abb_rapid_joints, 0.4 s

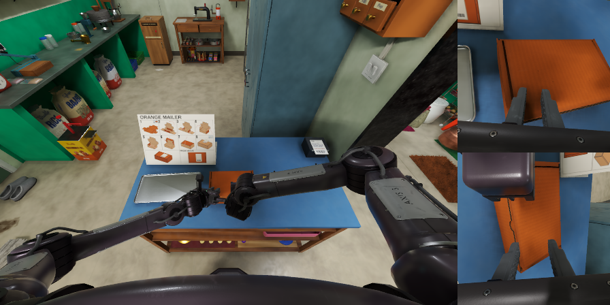R joints 70 21 -112 102 -50 -62 69, 462 -31 966, 63 0 -78, 78 0 63, 40. L joints 26 39 -74 92 3 -32 71, 505 65 902, 64 -33 -69, -27 -94 20, 20. Torso joints 922. Base. Head 0 50. Camera 132 1 1628, 64 0 -77, 0 -100 0
T_ROB_R: MoveAbsJ [70.1,20.5,-112.4,101.6,-50.3,-61.9,69.1], vmax, fine, tool0;
T_ROB_R: g_MoveTo 39.7;
T_ROB_L: MoveAbsJ [25.9,39.0,-74.4,92.4,3.0,-31.9,71.2], vmax, fine, tool0;
T_ROB_L: g_MoveTo 20.0;
Set_torso [921.7];
Set_base [0.0,0.0,0.0];
Set_head [-0.1,50.0];

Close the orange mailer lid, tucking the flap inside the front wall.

T_ROB_R: MoveAbsJ [70.0,20.6,-112.4,101.8,-50.4,-62.0,69.2], vmax, fine, tool0;
T_ROB_L: MoveAbsJ [25.6,38.4,-74.6,91.2,3.5,-31.2,70.8], vmax, fine, tool0;
T_ROB_L: g_MoveTo 20.1;
Set_base [0.0,-0.1,0.0];
